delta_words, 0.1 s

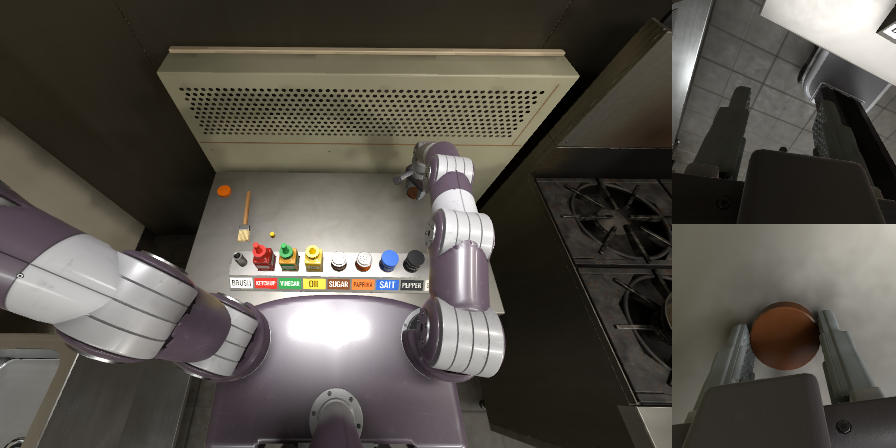R 303 808 607, 11 99 8, 55 0 -83, 50. L -454 611 161, 1 100 0, 97 -1 26, 49. Base. Head 0 60. Camera 1684, 0 87 50, 100 0 0

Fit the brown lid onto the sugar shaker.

R left 5 up 13 near 6 tipaway 0 close 10 L right 0 B500500500
